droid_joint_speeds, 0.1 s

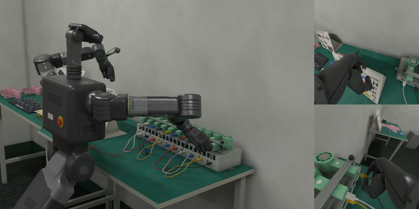R joints 95 41 -115 104 -131 96 -12, 525 -294 101, 45 -3 -89, 0 -100 3, 2, tips 18 34 106, 18 57 108, 7 45 65, -10 42 58, -21 41 53. L joints 137 75 -117 105 -103 83 -97, 473 427 320, 14 -26 -96, -65 -75 10, 13, tips 17 -27 107, 17 -67 108, 7 -43 74, -10 -40 66, -22 -40 59. Torso joints 296. Base. Camera -777 -1542 776, 61 76 -25, 78 -62 1

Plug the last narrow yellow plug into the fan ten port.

[0.00, 0.00, 0.00, -0.02, 0.00, -0.01, -0.02, 1.00, 0.000, 0.000, 0.000, 0.000, 0.000, 0.000, 0.000, 0.000, 0.000, 0.000, 0.000, 0.000, 0.000, 0.000, 0.000, 0.00, 0.00, 0.00, 0.00, 0.00, 0.00, 0.00, 0.86, 0.000, 0.000, 0.000, 0.000, 0.000, 0.000, 0.000, 0.000, 0.000, 0.000, 0.000, 0.000, 0.000, 0.000, 0.000, 0.000, 0.000, 0.000, 0.00]
